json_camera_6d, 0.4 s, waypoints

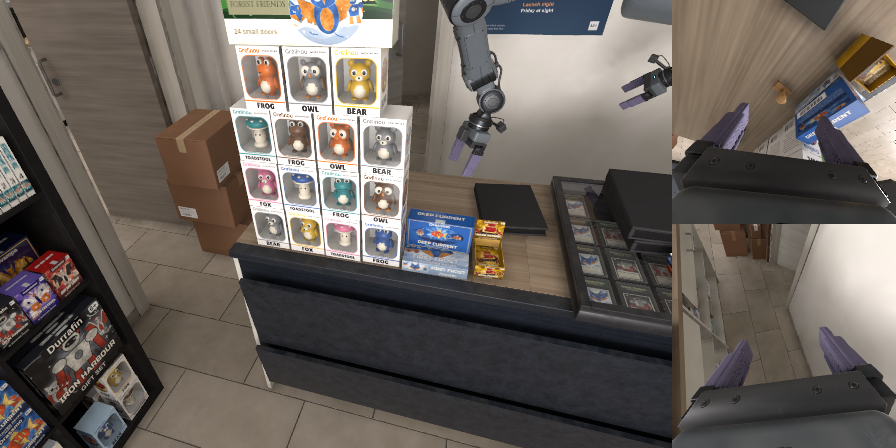R 1102 -485 1550, -51 24 83, 41 -78 48, 94. L 385 -185 1259, -24 80 54, 16 58 -80, 94. Base. Camera 862, -5 -80 -60
{"right": {"position": [1.102, -0.485, 1.550], "rotation": [-0.757, -0.584, -0.293, 0.413, -0.775, 0.478], "gripper": 0.094}, "left": {"position": [0.385, -0.185, 1.259], "rotation": [0.959, 0.104, 0.264, 0.156, 0.584, -0.797], "gripper": 0.094}, "base": [0.000, 0.000, 0.000]}

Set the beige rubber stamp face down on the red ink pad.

{"right": {"position": [1.103, -0.485, 1.550], "rotation": [-0.758, -0.583, -0.292, 0.413, -0.776, 0.477], "gripper": 0.094}, "left": {"position": [0.382, -0.179, 1.264], "rotation": [0.956, 0.100, 0.275, 0.168, 0.582, -0.795], "gripper": 0.094}, "base": [0.000, 0.000, 0.000]}
